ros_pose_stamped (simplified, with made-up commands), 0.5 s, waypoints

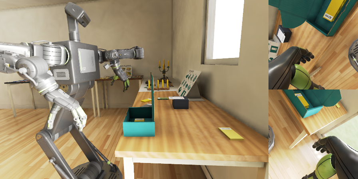R 263 -400 151, -16 -10 -98, 80 57 -19, 83, tips 15 -3 125, 21 96 126, 4 96 125, -13 96 122, -27 97 106. L 250 105 205, -46 33 -82, -89 -13 44, 84, tips 15 3 125, 21 -96 126, 4 -96 125, -12 -96 121, -27 -95 107. Base. Camera 647 -774 360, -30 94 -18, 95 30 -4
right_pose: {position: {x: 0.2625, y: -0.3995, z: 0.1509}, orientation: {x: -0.459, y: -0.884, z: 0.080, w: 0.048}}
right_gripper: {position: 0.0834}
right_thumb: {thumb_x: 0.0149, thumb_y: -0.0028, thumb_z: 0.1248}
right_index: {index_x: 0.0209, index_y: 0.0956, index_z: 0.1258}
right_middle: {middle_x: 0.0043, middle_y: 0.0956, middle_z: 0.1254}
right_ring: {ring_x: -0.0126, ring_y: 0.0965, ring_z: 0.1217}
right_little: {little_x: -0.0273, little_y: 0.0971, little_z: 0.1060}
left_pose: {position: {x: 0.2499, y: 0.1054, z: 0.2049}, orientation: {x: 0.692, y: -0.657, z: -0.295, w: 0.041}}
left_gripper: {position: 0.0837}
left_thumb: {thumb_x: 0.0153, thumb_y: 0.0027, thumb_z: 0.1247}
left_index: {index_x: 0.0213, index_y: -0.0959, index_z: 0.1256}
left_middle: {middle_x: 0.0040, middle_y: -0.0960, middle_z: 0.1255}
left_ring: {ring_x: -0.0123, ring_y: -0.0963, ring_z: 0.1214}
left_little: {little_x: -0.0272, little_y: -0.0953, little_z: 0.1068}
base: {forward: 0.0000, left: 0.0000, turn_left: 0.000}

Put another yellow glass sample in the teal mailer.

right_pose: {position: {x: 0.2622, y: -0.3989, z: 0.1507}, orientation: {x: -0.459, y: -0.884, z: 0.081, w: 0.048}}
right_gripper: {position: 0.0833}
right_thumb: {thumb_x: 0.0150, thumb_y: -0.0021, thumb_z: 0.1248}
right_index: {index_x: 0.0208, index_y: 0.0957, index_z: 0.1255}
right_ring: {ring_x: -0.0123, ring_y: 0.0961, ring_z: 0.1216}
right_little: {little_x: -0.0274, little_y: 0.0966, little_z: 0.1062}
left_pose: {position: {x: 0.2600, y: 0.1762, z: 0.1915}, orientation: {x: 0.559, y: -0.764, z: -0.208, w: 0.247}}
left_gripper: {position: 0.0834}
left_thumb: {thumb_x: 0.0155, thumb_y: 0.0029, thumb_z: 0.1247}
left_index: {index_x: 0.0212, index_y: -0.0960, index_z: 0.1256}
left_middle: {middle_x: 0.0040, middle_y: -0.0954, middle_z: 0.1255}
left_ring: {ring_x: -0.0123, ring_y: -0.0969, ring_z: 0.1217}
left_little: {little_x: -0.0275, little_y: -0.0968, little_z: 0.1066}
base: {forward: 0.0000, left: 0.0001, turn_left: 0.000}
